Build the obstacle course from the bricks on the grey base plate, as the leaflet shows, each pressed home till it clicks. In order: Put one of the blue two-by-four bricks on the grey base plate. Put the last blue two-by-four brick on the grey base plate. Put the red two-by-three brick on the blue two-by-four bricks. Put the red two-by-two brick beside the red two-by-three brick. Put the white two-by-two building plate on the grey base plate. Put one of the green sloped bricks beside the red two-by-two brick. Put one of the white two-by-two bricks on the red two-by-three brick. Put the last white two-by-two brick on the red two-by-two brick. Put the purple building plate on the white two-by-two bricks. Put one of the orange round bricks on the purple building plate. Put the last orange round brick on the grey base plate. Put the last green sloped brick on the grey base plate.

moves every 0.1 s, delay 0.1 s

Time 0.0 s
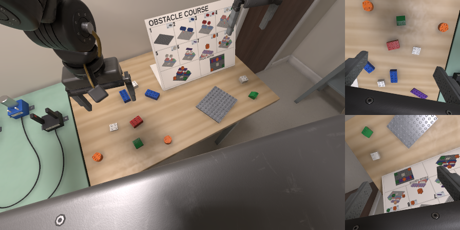C562 R560577371500600500404500473110e604503329 L458590308500600500404500473110e399509300

hold
R500497500 L500497500
R500491500e500491500 L500491500e500491500
R500483499e500482500 L500483500e500483500
R500475499e500476500 L500475499e500476500
R500471499e499474499 L500471499e500473498
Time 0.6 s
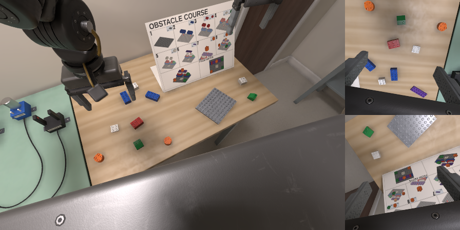C562 R560576370500600500404500473110e604502328 L458589308500600500404500473110e399509300

R500473500e499475499 L500473500e500474498
R500477500e500478500 L500477500e500478499
R500479500e500480500 L500480500e500480500
R500480501e500480500 L500480500e500480500
R500480500e500480500 L500480500e500480500
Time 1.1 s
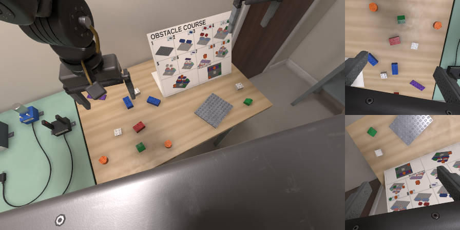C562 R560575370500600500404500473110e604502328 L458588308500600500404500473110e399508299

R499483500e501481501 L500483499e500482502
R499490499e501487502 Le500488503
hold
L500500501
L500499501
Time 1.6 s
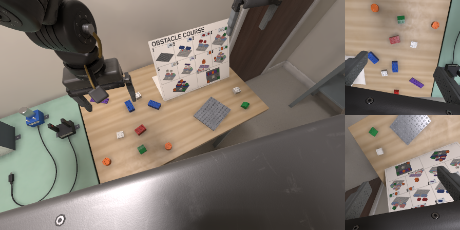C562 R560577370500600500404500473110e604503329 L458590308500600500404500473110e399509300

hold
hold
R500499499 B500500498
B500500489
B500500473
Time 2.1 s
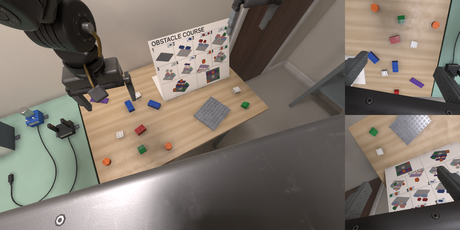C562 R560577371500600500404500473110e604503329 L458590308500600500404500473110e399509300

R502500500 B500500457
L503499500 B500500444
R505500499 L504499500 B500500435
R503500499 B500500427
B500500425
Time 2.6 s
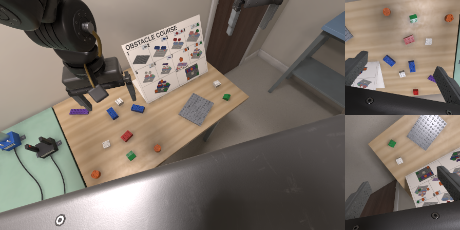C562 R561577370500600500404500473110e604503328 L458590308500600500404500473110e399509300

B500500425
B500500432
B500500440
B500500450
B500500464
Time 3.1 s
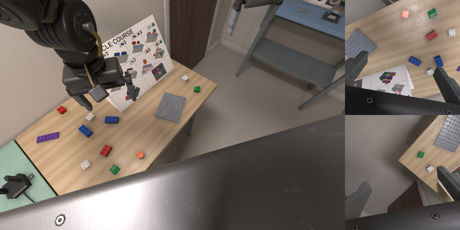C562 R560577370500600500404500473110e604503328 L458590308500600500404500473110e398509300

B500500480
R497499500
R496499500 L496500499
hold
R499500500 L499500500
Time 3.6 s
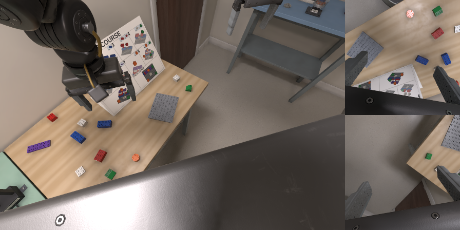C562 R560577370500600500404500473110e604503328 L458590308500600500404500473110e399509300

hold
hold
hold
hold
hold
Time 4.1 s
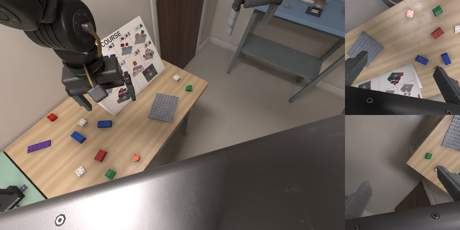C562 R560577371500600500404500473110e604503329 L458590308500600500404500473110e399509300

L493510503e496502499
L487520506500498500491e491503497
L482526508500492498500e486504494
L481527510500486496482e478509493
L480528510500482494500e473520494
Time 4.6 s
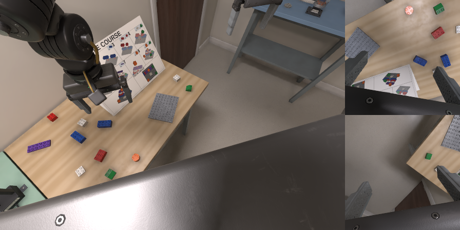C562 R560577371500600500404500473110e604503328 L452599311502600500407502464110e393511298

L480530509500481494472
L479530509499481494500
L480530510499481494480
L480530510499481494500
L480530510498481494491
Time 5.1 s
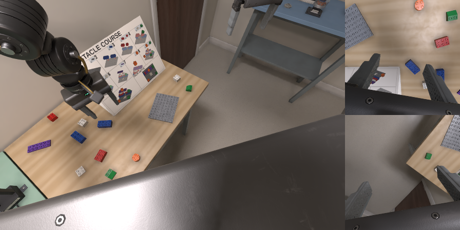C562 R560577371500600500404500473110e604503328 L442614316513599501424510435072e379527295

L480529510498481494500
L480530509497481494494
L481529509497481494500
L480530510497481494500
L480529510497481495500
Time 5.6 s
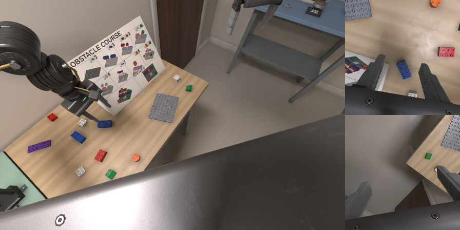C562 R560577371500600500404500473110e604503329 L431631322524597501454512412057e368541288

L480530509496482495500e486523488
L481529509495482494500e489521489
L481530509495482494500
L481530510495481494500
L482530509495482494500
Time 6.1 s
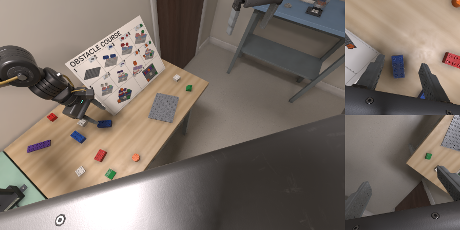C562 R560577371500600500404500473110e604503328 L422644326532595501482508402057e363553283

L483529509495483494500
L486527507495485495500
L492522505497489497500
L497517501498492498500
L500509500499496499500
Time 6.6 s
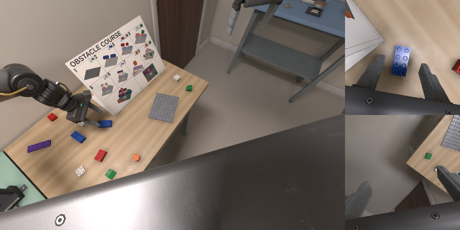C562 R560577371500600500404500473110e604503328 L417656329539592503505501400057e362562280

L500503500
hold
hold
L500510499
L500521499
L501527499
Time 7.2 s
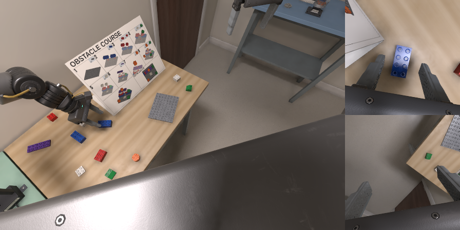C562 R560577371500600500404500473110e604503329 L416660329539592503506500400057e363566281

L500524500
L500518500
L500511499
L500504500
hold
